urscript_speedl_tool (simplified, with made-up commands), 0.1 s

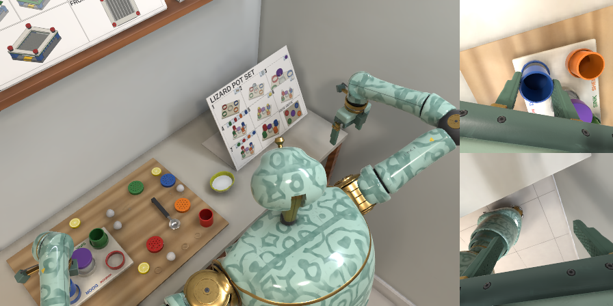R 392 1014 937, 0 100 -1, 81 1 58, 110. L -457 1109 449, -17 98 -5, -29 0 96, 45. Base. Camera 1199, 0 77 64, 100 0 0

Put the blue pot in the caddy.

right: speedl(in_tool([0.000, 0.000, 0.000, 0.00, 0.00, 0.00]), a=5)
right: rq_move(0)
left: speedl(in_tool([-0.005, 0.000, 0.027, 0.00, 0.00, 0.00]), a=5)
left: rq_move(173)
set_base([0.000, 0.000, 0.00])
